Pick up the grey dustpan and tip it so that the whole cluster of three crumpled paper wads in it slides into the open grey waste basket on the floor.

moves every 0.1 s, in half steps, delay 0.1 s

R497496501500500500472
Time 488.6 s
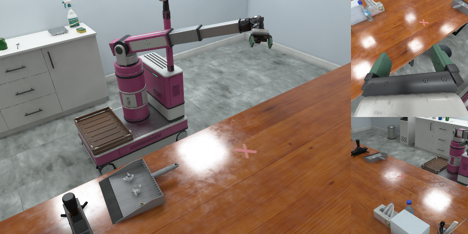C534 R611656647496537407401486499094e590643700

R491498495
R483502483503502499500
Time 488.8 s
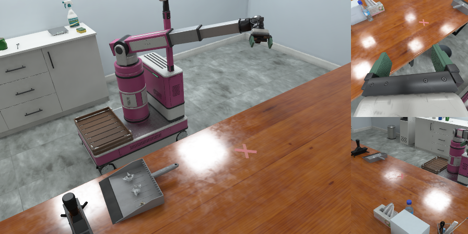C534 R611656647496537407401486499093e590643700

R468506465504506495500
R456512447507508492500
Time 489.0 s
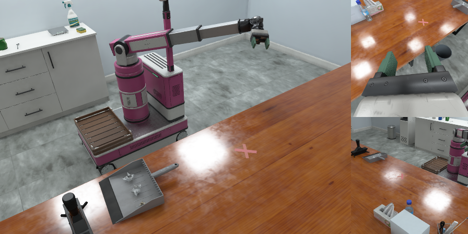C534 R609657644495538408401487499066e589644699

R440518431510510491500
R432522419512512492500
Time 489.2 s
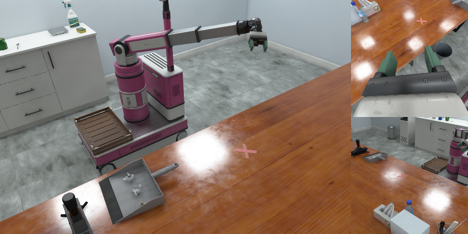C534 R605659638494541409401490502066e586644694

R428522413512514490500
R427522411511514489500
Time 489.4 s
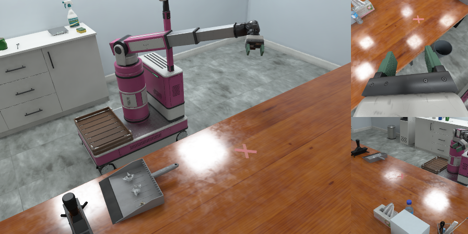C534 R597662629491545411400492506066e581645686

R426520413510514491500
R427520411510514491500
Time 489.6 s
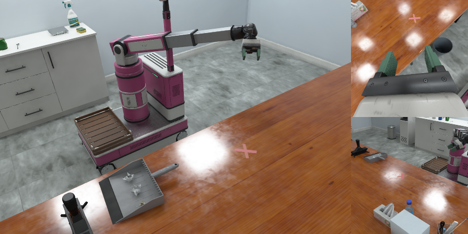C534 R590664620488549413401496511066e575646676

R428520411510514491500
R427520411510514491500
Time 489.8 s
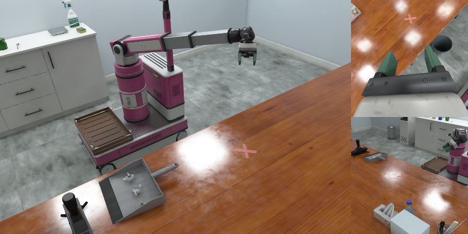C534 R583667611486552416401499516066e570646667

R427520411512514492500
R427520411512516492500
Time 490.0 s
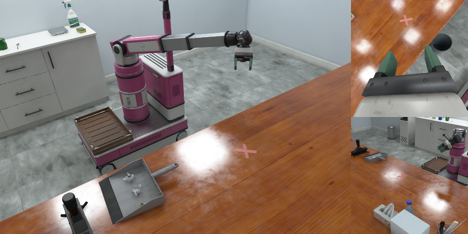C534 R574670599483557420402502522066e561647653

R428518411510516491500
R428518413510516491500
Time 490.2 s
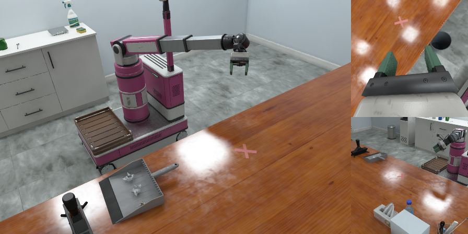C534 R568672592481560422404503527066e559648648

R426518413509516493500
R427518411509516493500
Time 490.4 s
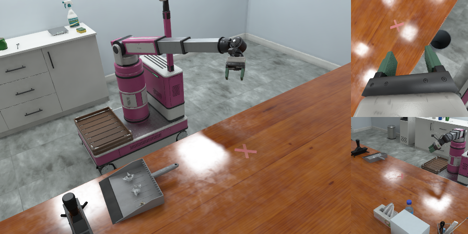C534 R561674583478563426405505532066e553648638

R428518411509516493500
R428518411509516493500
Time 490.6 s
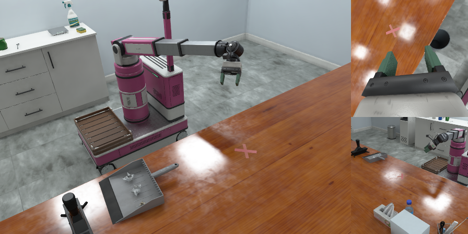C534 R553677574476566429408507538066e548649628

R428520411507516492500
R427520411507516492500
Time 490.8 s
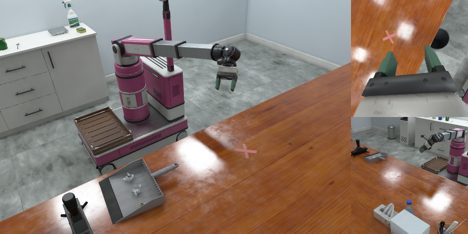C534 R546679565474569433410508543066e543650618

R428520411509518493500
R428518411508518495500
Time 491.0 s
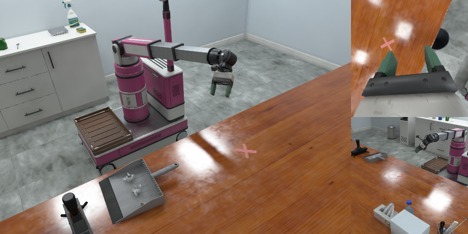C534 R539682555472572436413509548066e537651608

R428520413508518495500
R428520413508516495500
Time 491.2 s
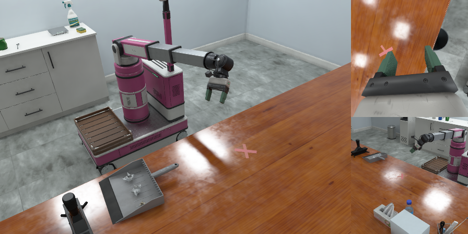C534 R532684546469574440416509554066e532652597

R428520413508518495500
R427520411508518496500
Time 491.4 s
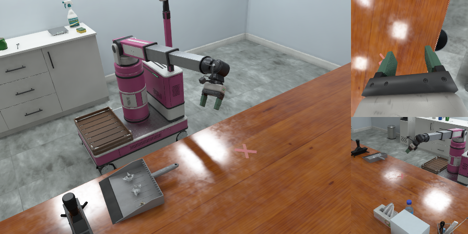C534 R524687537467577445420509559066e527653587

R428520413506518496500
R428522413506518496500
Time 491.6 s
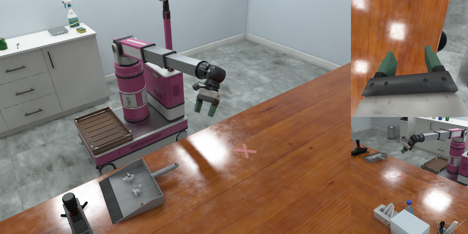C534 R517689528465579449424508565066e521654576

R428522413508518496500
R428524413508518495500
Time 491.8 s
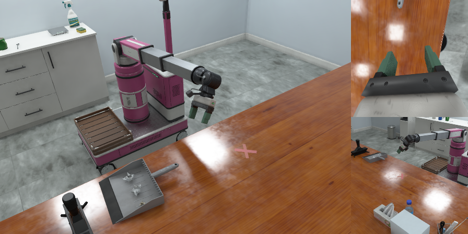C534 R510692519463580453429508570066e516656566

R430524414506518496500
R427524415506518496500
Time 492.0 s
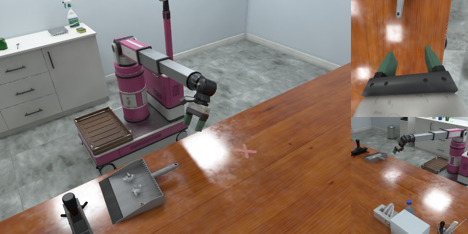C534 R502695510462582458434507574066e510657555

R427528415507518498500
R426530417507520498500
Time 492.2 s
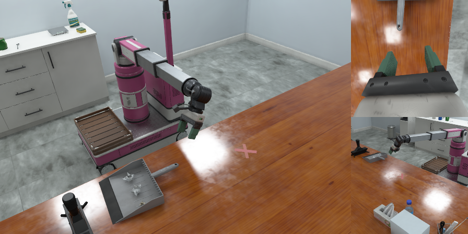C534 R495698501460584463439506579066e504659544

R426534417507520498500
R428536420507518498500
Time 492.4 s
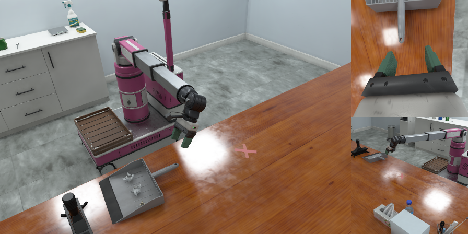C534 R488702492458585468445504583066e499662534

R433538428505516498500
R440542439505516498500
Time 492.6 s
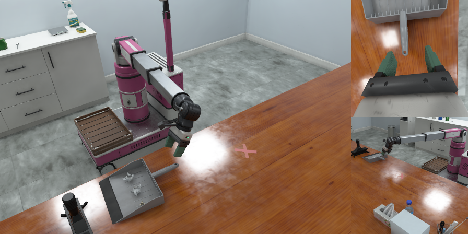C534 R479707482456586474451502587066e490667518

R452538457504514500500
R467528473502510501500
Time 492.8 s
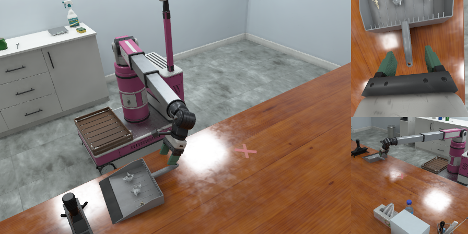C534 R474711478456587477455501589066e487669515

R483514489
hold
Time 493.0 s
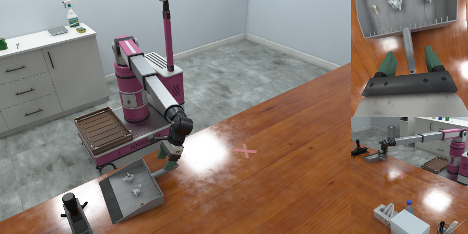C534 R472714476455587479458500591066e485672510

hold
R499496502
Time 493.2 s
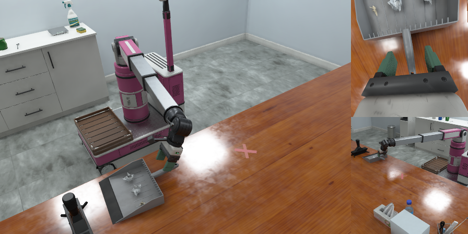C534 R471714476455587479458500591066e484673510

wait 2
R499494502
hold
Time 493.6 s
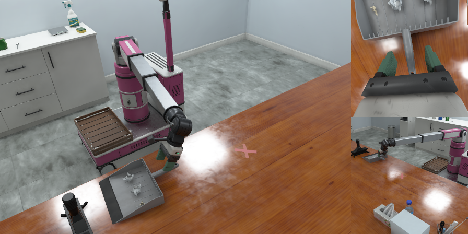C534 R471714476455587478458500591066e484673510

hold
R497496501
hold
R497498501
R495506496
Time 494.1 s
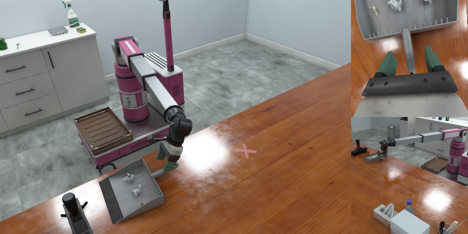C534 R471714476455587478458500591066e484673510

R490516492
R480532486
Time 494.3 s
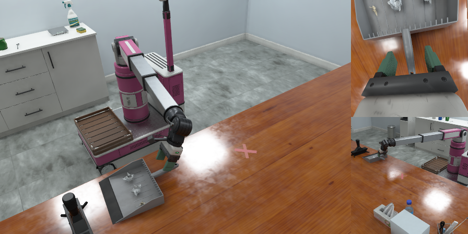C534 R471714476455587478458500591066e484674510

R473544486
R473546488
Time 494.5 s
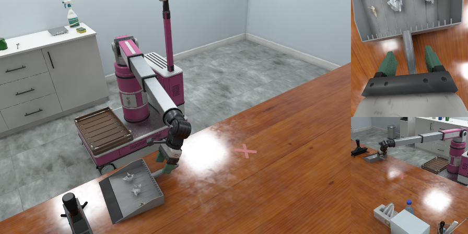C534 R470718474455586478458500591066e482677509

R478536492
R483526494
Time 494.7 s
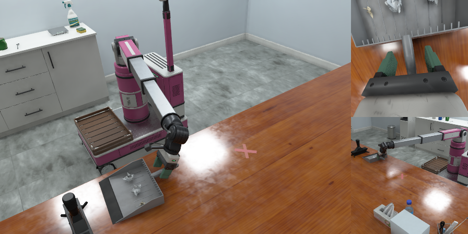C534 R467723473455587479458500591066e480682507

R487518495
hold
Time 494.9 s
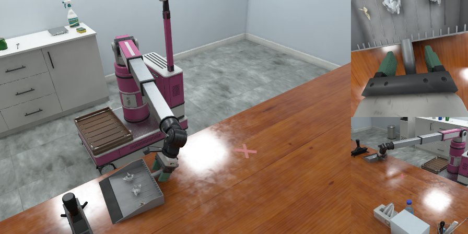C534 R465726472455587478458500591066e478685506

hold
hold
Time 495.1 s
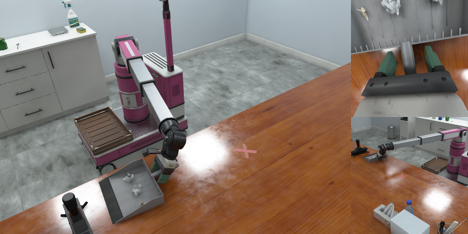C534 R464728472455587478458500591066e478686506

R497498501500500500460
R497498501500500500460
R497498501500500500460
hold
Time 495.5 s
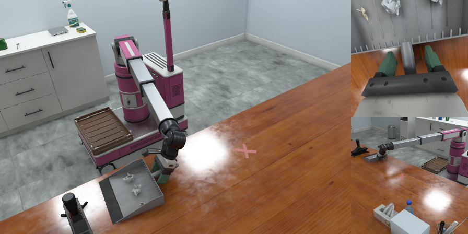C534 R464728472455587479458500591066e477686506

hold
hold
hold
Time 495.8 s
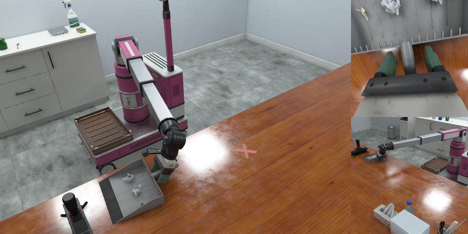C534 R464728472455587479458500591066e477686506

R498498499500500500461
hold
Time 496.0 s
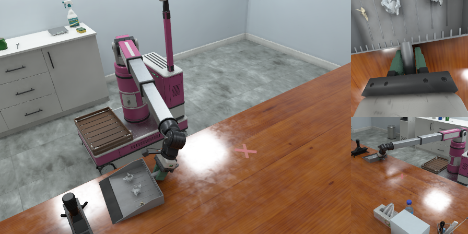C534 R464728472455587479458500591026e477686506

hold
hold
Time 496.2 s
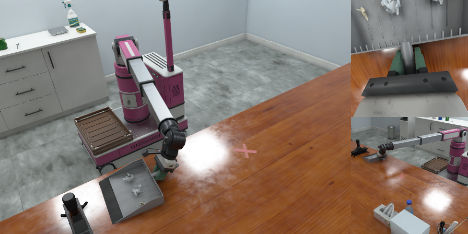C534 R464728471455587479458500591022e477686506

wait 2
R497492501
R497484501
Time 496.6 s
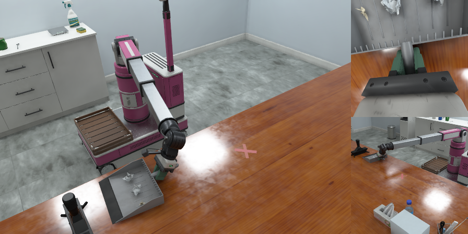C534 R464728471456587479458500591022e477686506

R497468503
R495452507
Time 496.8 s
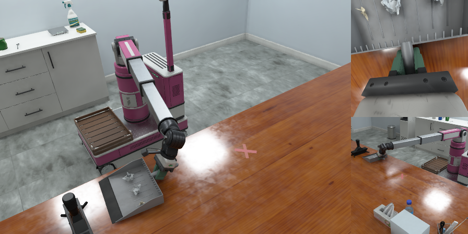C534 R464726471456587479458500591022e477685506

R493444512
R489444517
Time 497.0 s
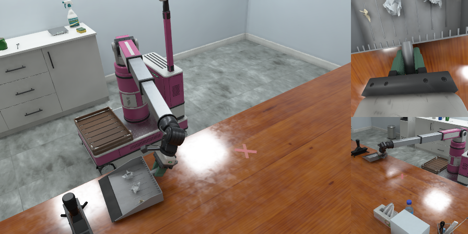C534 R464722472455587479458500591023e477681506

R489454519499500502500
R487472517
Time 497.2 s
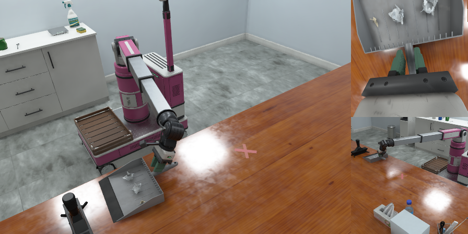C534 R463716474455587479458500591023e476676508

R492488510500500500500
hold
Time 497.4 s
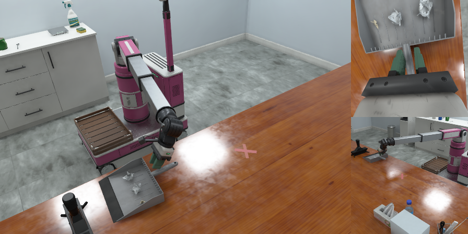C534 R462714476455587479458500591023e476674510

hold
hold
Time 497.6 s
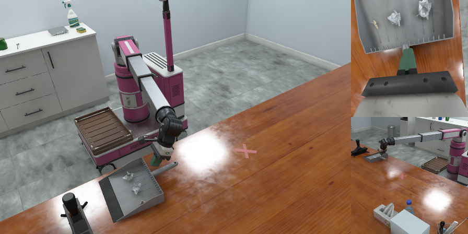C534 R462714476455587479458500591000e475673510

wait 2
R497496501500500500540
R497496501500500500540
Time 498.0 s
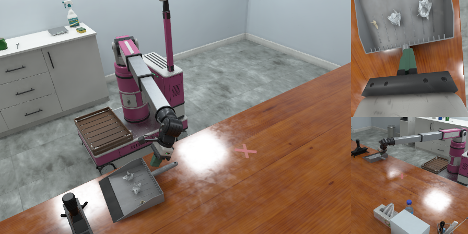C534 R462714476455587479458500591000e475673510

R497496501500500500540
R500496500500500500529
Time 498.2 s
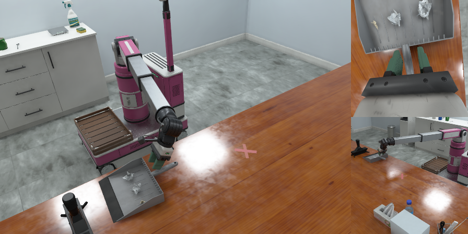C534 R462714476455587479458500591046e475673510

hold
hold
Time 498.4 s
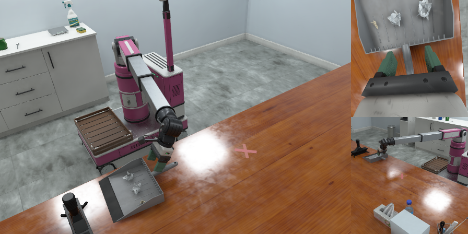C534 R462714476455587479458500591066e475673510

hold
R500502500
R504510500
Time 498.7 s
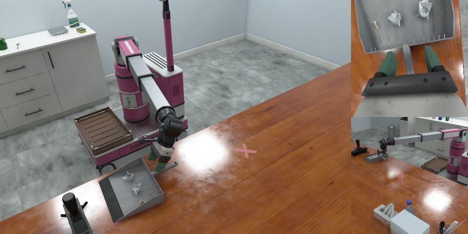C534 R462714476455587479458500591066e475673510

R510526495500498500500
R513540494500496500500
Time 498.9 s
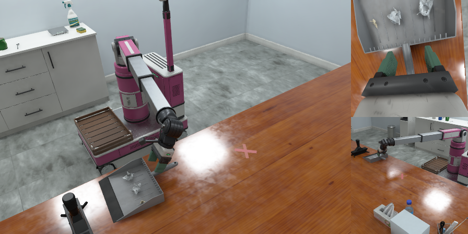C534 R463716475455587479457500591066e476674510

R509546493
R504540495
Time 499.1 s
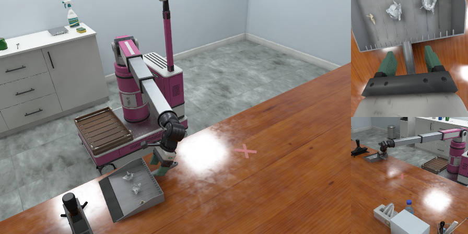C534 R464721475455587478456500590066e477679509

R500530496
R496522499
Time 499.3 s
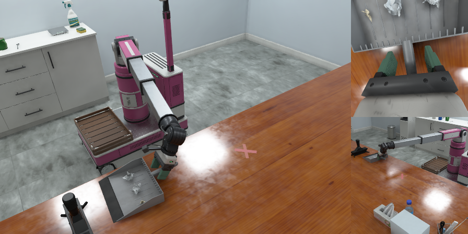C534 R465725474455587478456500590066e478683509

R496512499
hold
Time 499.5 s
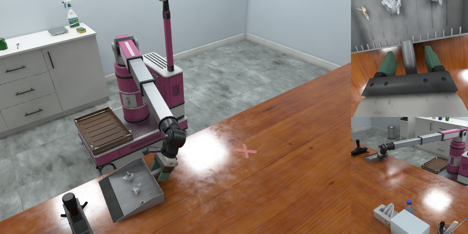C534 R464728474455587478456500590066e477685508

hold
R497498501500500500460
R497498501500500500460
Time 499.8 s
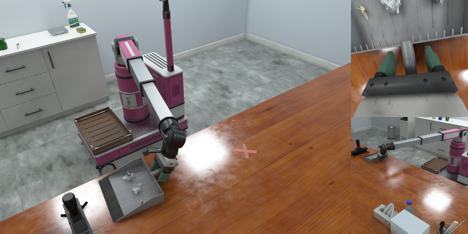C534 R464728474455587478456500590066e477686508

R497498501500500500460
R497498501500500500460
